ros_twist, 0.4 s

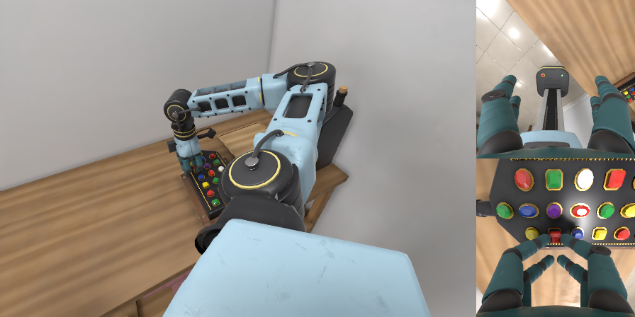R 316 -485 82, 4 3 -100, -68 74 0, 13, tips 19 -15 130, 19 15 130, -19 10 130, -19 -10 129. L 445 -37 347, 0 0 -100, 0 -100 0, 112, tips 19 66 131, 19 -66 131, -19 -66 131, -19 66 131. Base. Head -77 44. Camera 70 -82 565, 15 -70 -70, -98 -22 0

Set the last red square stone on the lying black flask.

right_twist: {linear: {x: 0.003, y: -0.003, z: -0.020}, angular: {x: 0.00, y: 0.00, z: -0.02}}
right_gripper: {position: 0.000}
right_thumb: {thumb_x: 0.000, thumb_y: 0.000, thumb_z: 0.000}
right_index: {index_x: 0.000, index_y: 0.005, index_z: 0.003}
right_middle: {middle_x: 0.000, middle_y: 0.000, middle_z: 0.000}
right_ring: {ring_x: 0.000, ring_y: 0.000, ring_z: 0.000}
left_twist: {linear: {x: 0.000, y: 0.000, z: 0.000}, angular: {x: 0.00, y: 0.00, z: 0.00}}
left_gripper: {position: 0.112}
left_thumb: {thumb_x: 0.000, thumb_y: 0.000, thumb_z: 0.000}
left_index: {index_x: 0.000, index_y: 0.000, index_z: 0.000}
left_middle: {middle_x: 0.000, middle_y: 0.000, middle_z: 0.000}
left_ring: {ring_x: 0.000, ring_y: 0.000, ring_z: 0.000}
cmd_vel: {linear: {x: 0.000, y: 0.000}, angular: {z: 0.000}}
head: {pan: 0.00, tilt: 0.00}
